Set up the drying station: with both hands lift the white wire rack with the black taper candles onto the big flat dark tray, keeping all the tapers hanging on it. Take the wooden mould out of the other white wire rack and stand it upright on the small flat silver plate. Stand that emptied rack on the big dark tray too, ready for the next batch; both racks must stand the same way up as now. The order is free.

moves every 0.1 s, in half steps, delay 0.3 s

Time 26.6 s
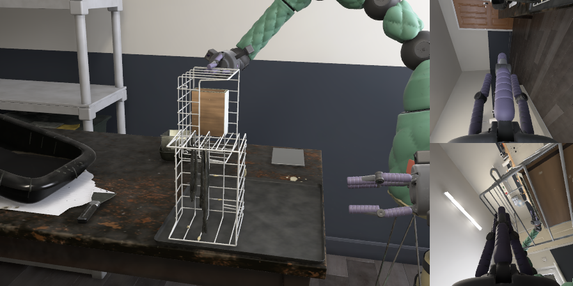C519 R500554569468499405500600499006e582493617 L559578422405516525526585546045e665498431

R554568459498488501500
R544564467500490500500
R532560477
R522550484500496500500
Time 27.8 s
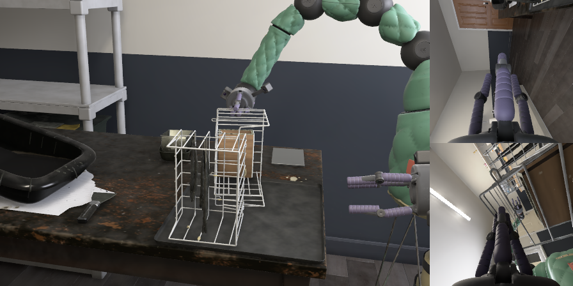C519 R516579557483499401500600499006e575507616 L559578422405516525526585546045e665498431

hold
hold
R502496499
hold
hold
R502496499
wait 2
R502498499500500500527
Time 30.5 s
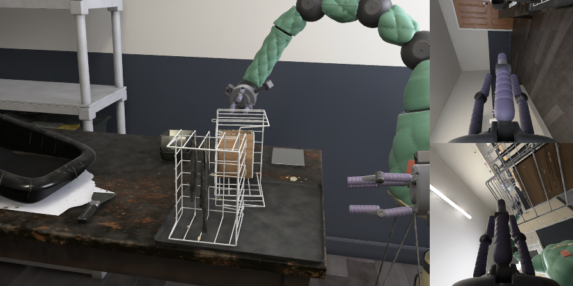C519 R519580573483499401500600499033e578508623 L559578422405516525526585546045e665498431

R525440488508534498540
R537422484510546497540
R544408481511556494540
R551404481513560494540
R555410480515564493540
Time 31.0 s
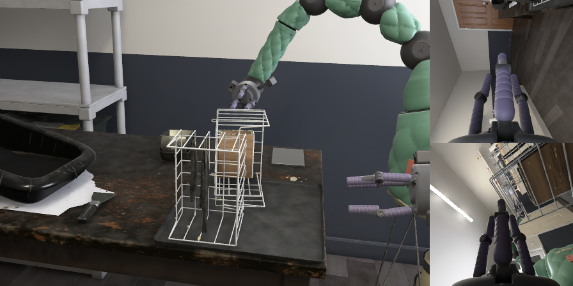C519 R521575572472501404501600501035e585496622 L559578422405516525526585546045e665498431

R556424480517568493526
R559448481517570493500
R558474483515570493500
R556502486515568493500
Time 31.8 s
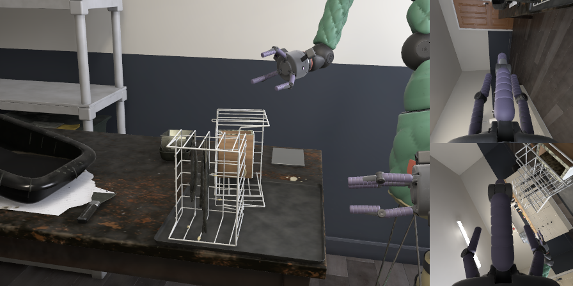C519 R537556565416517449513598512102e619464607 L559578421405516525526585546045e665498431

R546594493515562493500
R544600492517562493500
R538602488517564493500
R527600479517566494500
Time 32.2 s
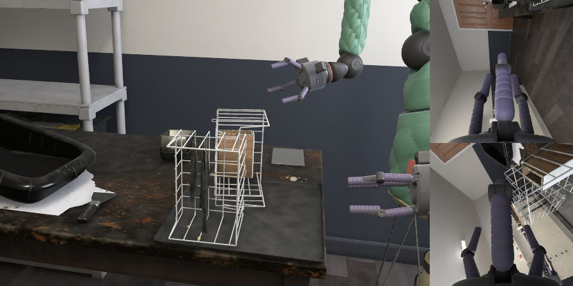C519 R544566563404522481520597513102e613472599 L559578422405516525526585546045e665498431

R515594468515568495500
R498584456515568495500
R485574448513564496500
R482556451511554494500
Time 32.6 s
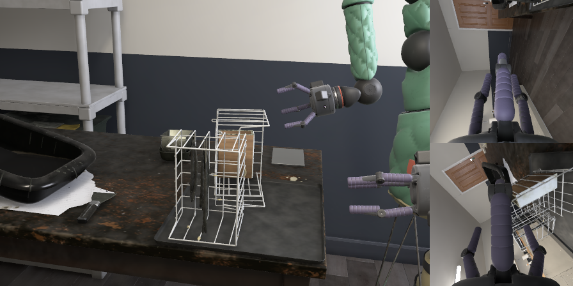C519 R549583561405526517529595513102e600487576 L559578422405516525526585546045e665498431

R483540461507540496500
R488520477503524497500
R495508491
hold
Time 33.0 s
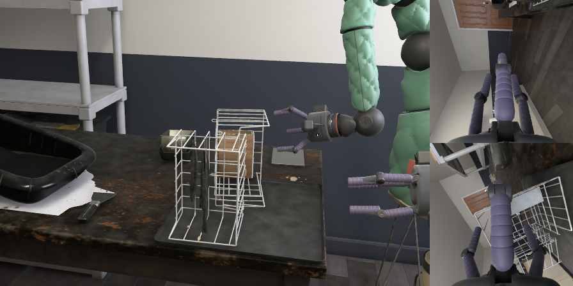C519 R546595552417526550535593509102e595500556 L559578421405516525526585546045e665498431

hold
hold
hold
hold
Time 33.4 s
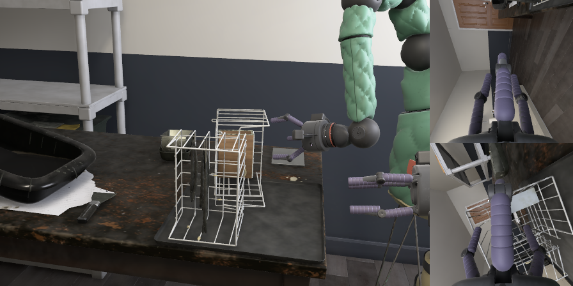C519 R545597550422526556536593508102e594502553 L559578421405516525526585546045e665498431

R497498505
hold
R497498505
hold
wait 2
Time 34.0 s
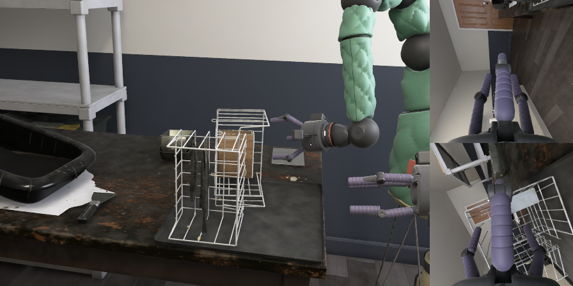C519 R545597550422526556536593508102e594502554 L559578421405516525526585546045e665498431

R487504498
R470510491
R446518484
R431524480
R423524483500498500500
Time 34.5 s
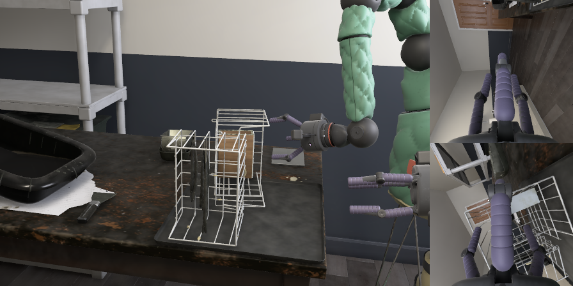C519 R544597550421526556536593508102e593503553 L559578421405516525526585546045e665498431

R425522489
R435516500
R446512509
R456506519
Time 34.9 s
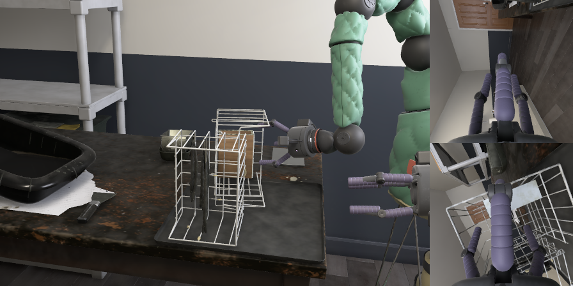C519 R533601547422526556536593508102e588508552 L559578421405516525526585546045e665498431

R461502523
R468502525
R471500522
R483500506499494498500
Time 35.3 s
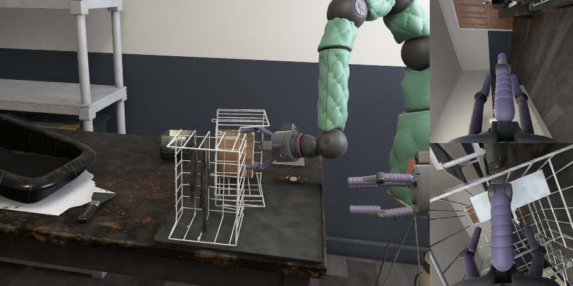C519 R523604548421526556536593508102e585511555 L559578421405516525526585546045e665498431

R494498487498488494500
R502498474499484490500
R506498467498482488500
R504498467502480487500
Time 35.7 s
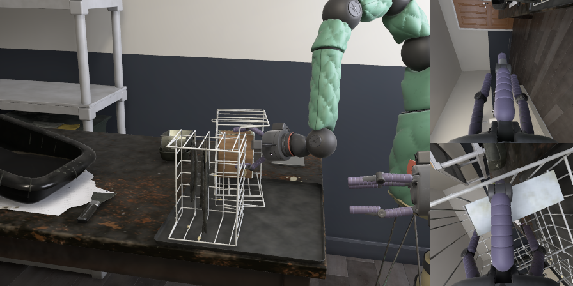C519 R519604551421526555537593509102e584511557 L559578421405516525526585546045e665498431

R503502472505476484500
R498504482513474483500
R498508492517472482500
R496510499520474483500
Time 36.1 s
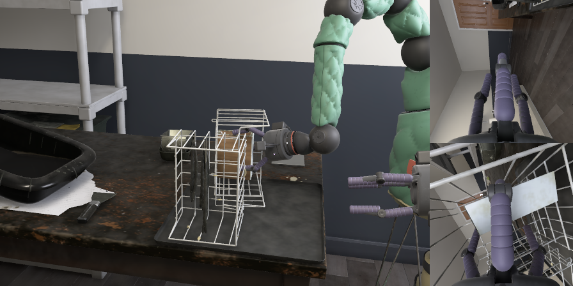C519 R520604546417532547542590513102e585508557 L559578421405516525526585546045e665498431

R496510501520476485500
hold
R499502503509490495500
hold
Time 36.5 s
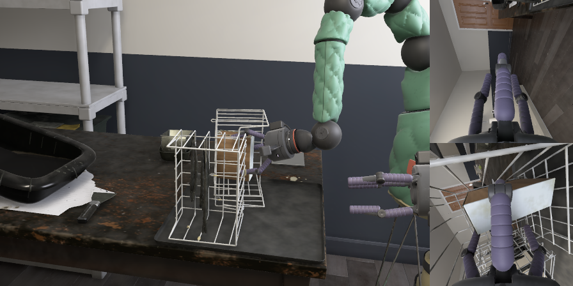C519 R519606544415536537548584528102e585506560 L559578421405516525526585546045e665498431

R501496502500498500480
hold
hold
hold
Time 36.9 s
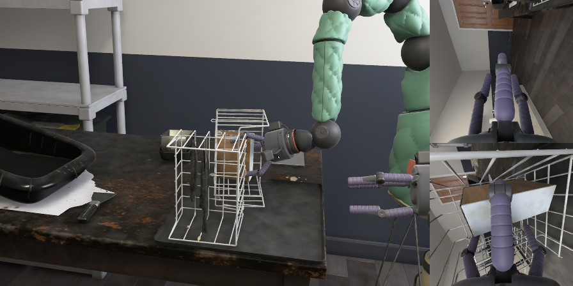C519 R518607544414537534548580535102e584506561 L559578421405516525526585546045e665498431

hold
R501498502
R501498502
hold
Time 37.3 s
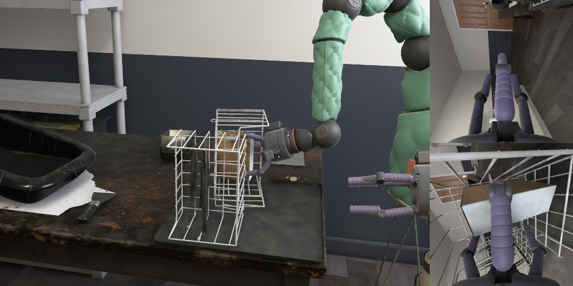C519 R519607544414537534548581535093e584506561 L559578421405516525526585546045e665498431

R503496501500500500481
R506496504
R508494506500500500471
R513492508
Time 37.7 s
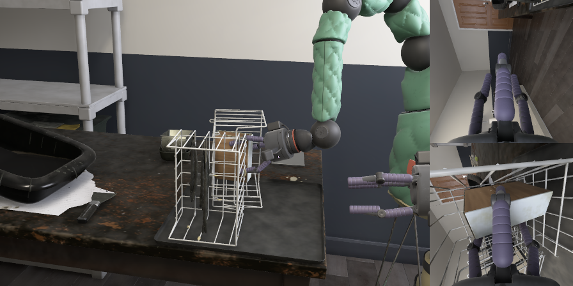C519 R518607544414537534548581535080e584506561 L559578421405516525526585546045e665498431

R516490510
R513492508
hold
hold
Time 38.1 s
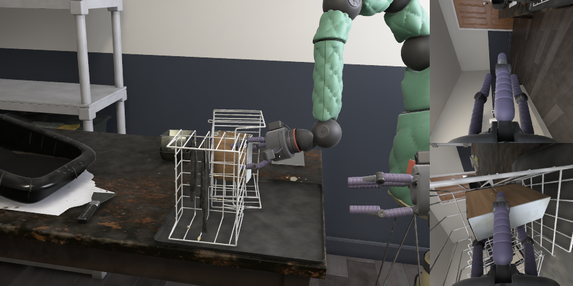C519 R520606545414537534548580535062e585505561 L559578421405516525526585546045e665498431

hold
R506486498
R512474492
R526466489
R545466490
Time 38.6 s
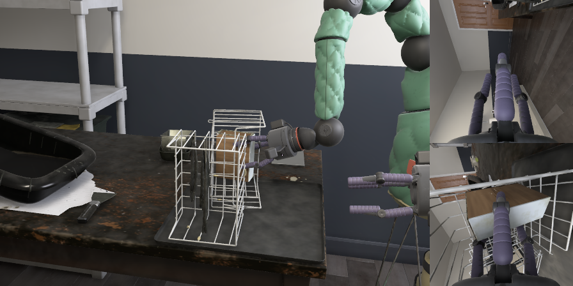C519 R521606545414537534548580535061e585504562 L559578421405516525526585546045e665498431

R562466490
R578466494
R587468497500496500500
R595472501500490500500
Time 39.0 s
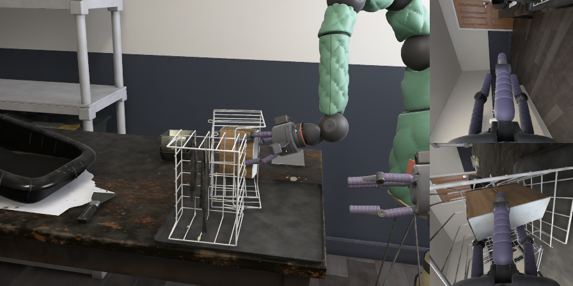C519 R525602543414538534548580535061e589500561 L559578421405516525526585546045e665498431

R599474506500486500500
R600476510500484500500
R595476520501486502500
R586480531501488502500
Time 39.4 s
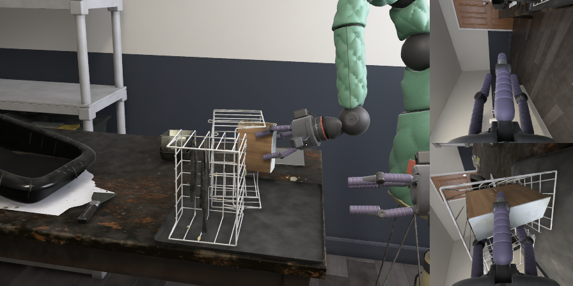C519 R539597543413538531547580536061e595494560 L559578421405516525526585546045e665498431

R573482544
R561484552500496500500
R547486548
R534490539
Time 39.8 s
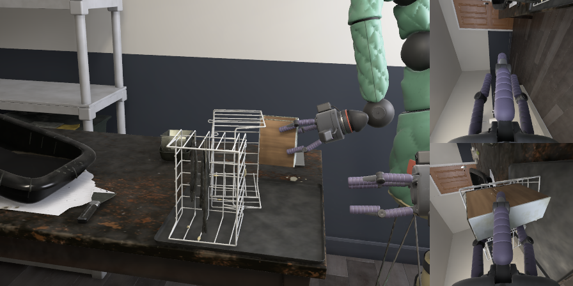C519 R554594546410537524544581540061e601489563 L559578421405516525526585546045e665498431

R520492523
hold
R504496505
hold
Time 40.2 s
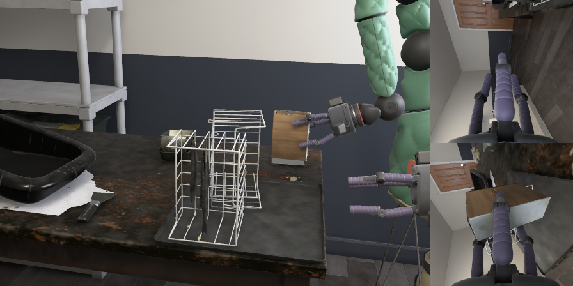C519 R562592553410538522544580540061e603487567 L559578421405516525526585546045e665498431

hold
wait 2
R503498501
hold
hold
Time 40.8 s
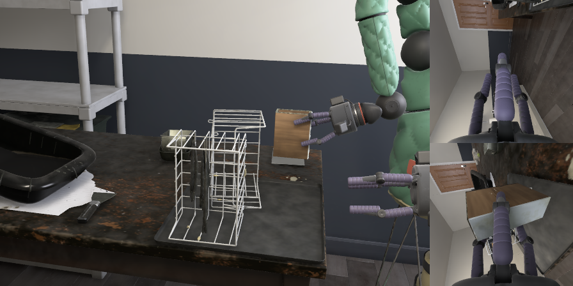C519 R563592553410538523544580540061e604487567 L559578421405516525526585546045e665498431

R504494513
R505492530
R508486552
R510484570501498502500
R514480590
R517478604
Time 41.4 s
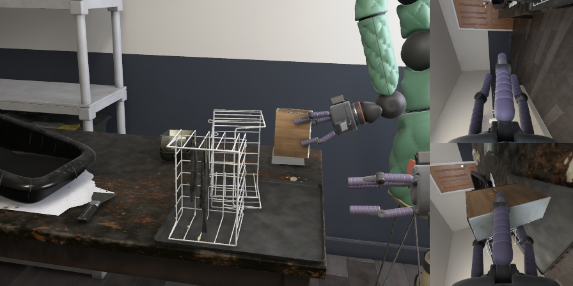C519 R563591557410538523544580540061e604486570 L559578421405516525526585546045e665498431

R517480604501498502500
R514484596501496502500
R513490578500496500500
R511494560500496500500
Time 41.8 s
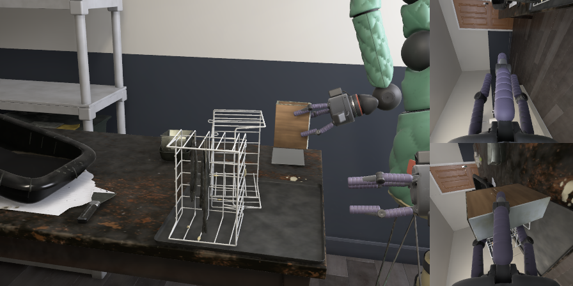C519 R565588572410537521543581541061e604484584 L559578421405516525526585546045e665498431

R509496548500496500500
R508500546500496500500e503504554
R508508558500494500500
R510518570500494500500
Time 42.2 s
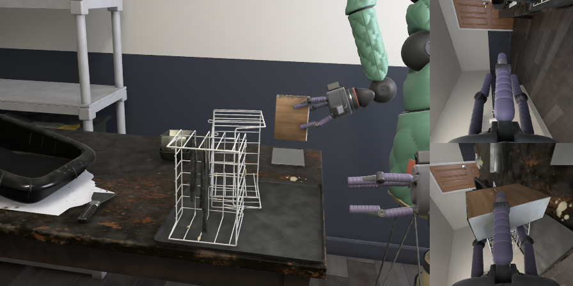C519 R567588583409537519542580542061e606483597 L559578421405516525526585546045e665498431

R513534584
R514548590501496502500
R515558592
R514562590500498500500
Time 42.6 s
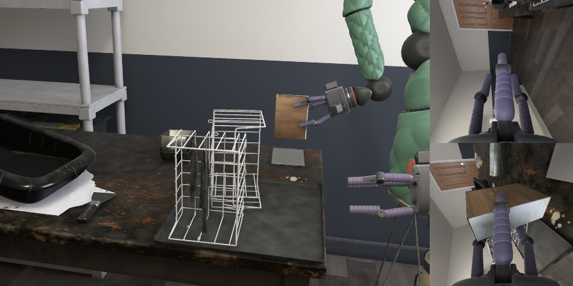C519 R568590593409537516541581543061e608486609 L559578421405516525526585546045e664498431

R516558583
R515552573
R512540557
R509528541
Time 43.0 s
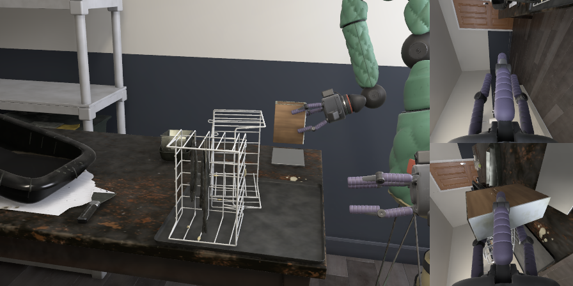C519 R570600607408537515540581544061e611495623 L559578422405516525526585546045e665498431

R506514525500500500500
hold
hold
R503498501
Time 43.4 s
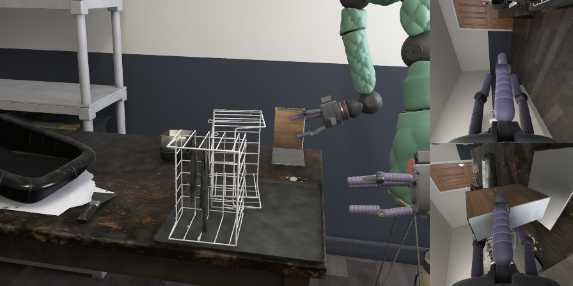C519 R571606615408537515540581544061e613500629 L559578422405516525526585546045e664498431

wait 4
R502496499
hold
hold
R501510497501498502500
R501522496
R501532496
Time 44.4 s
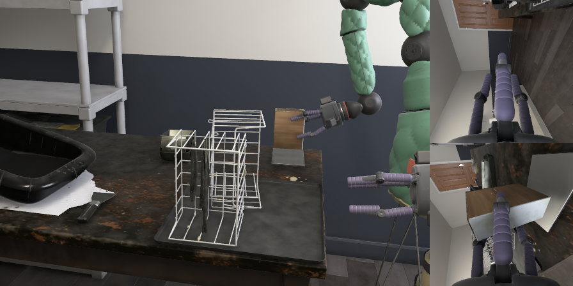C519 R571607616408537515540580544061e614501629 L559578422405516525526585546045e664498431

R501534497500500500500
R501530497
R502524499
hold
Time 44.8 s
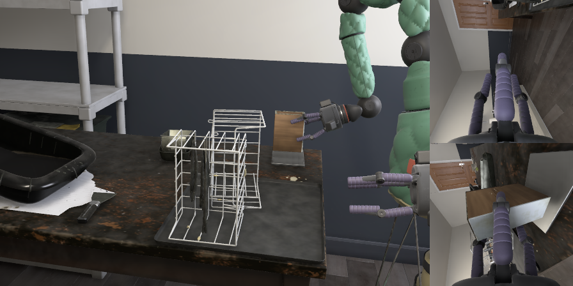C519 R571611615408537514539581544061e612506631 L559578422405516525526585546045e664498431

hold
hold
hold
R503498501500500500526
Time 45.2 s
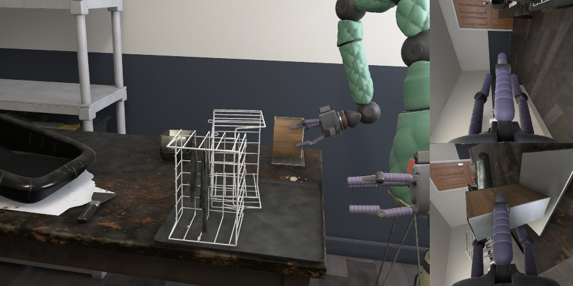C519 R571615615408537514539581544061e611510631 L559578422405516525526585546045e664498431

hold
hold
hold
hold
hold
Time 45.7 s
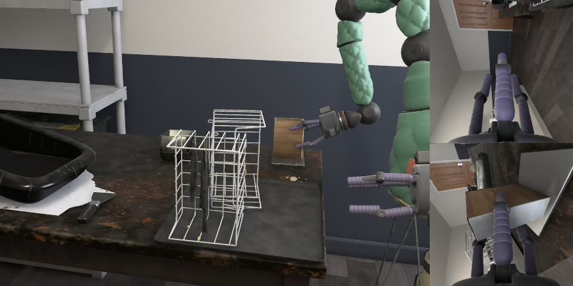C519 R571615615408537514539580544070e611510631 L559578422405516525526585546045e664498431

R508494499
R520490498
R542480493
R564472490
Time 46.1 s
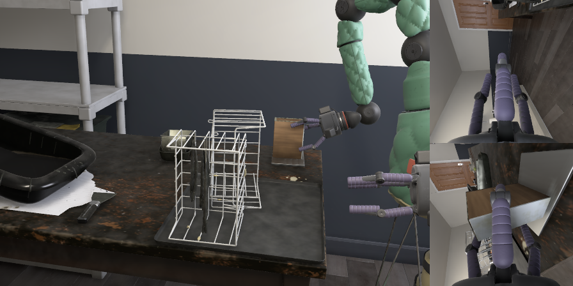C519 R571615615408537514539580544087e612510631 L559578422405516525526585546045e664498431

R584464487
R599458487
R604456485
R600456484
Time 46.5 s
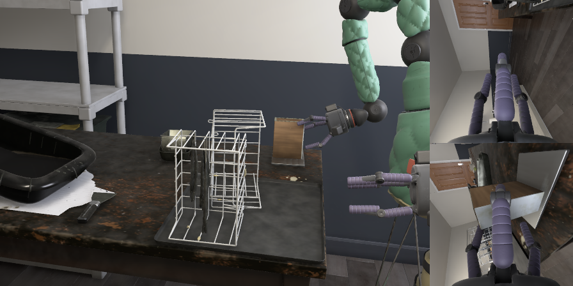C519 R582611613408537514540580544087e618508634 L559578422405516525526585546045e664498431

R584462487
R564472490
R542482493
R524490496
